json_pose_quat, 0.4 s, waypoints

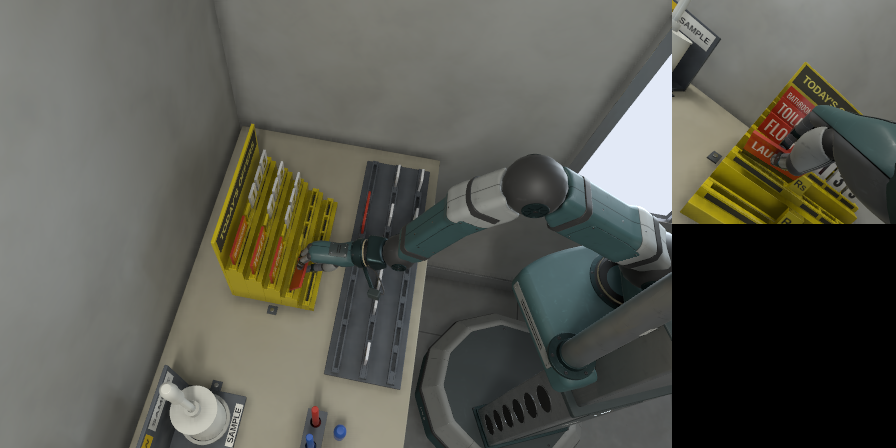R 284 624 104, 15 50 -85, 36 77 52, 0, tips 15 40 124, 16 56 126, 7 45 63. Base. Camera -200 691 1245, 45 -13 -88, -22 -98 3
{"arm": {"position": [0.284, 0.624, 0.104], "rotation": [0.021, 0.199, 0.941, 0.272], "gripper": 0.000, "thumb": [0.015, 0.040, 0.124], "index": [0.016, 0.056, 0.126], "middle": [0.007, 0.045, 0.063]}, "base": [0.000, 0.000, 0.000]}

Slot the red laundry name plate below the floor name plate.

{"arm": {"position": [0.278, 0.626, 0.098], "rotation": [0.020, 0.194, 0.947, 0.255], "thumb": [0.017, 0.050, 0.121], "index": [0.018, 0.045, 0.122], "middle": [0.007, 0.045, 0.062]}}
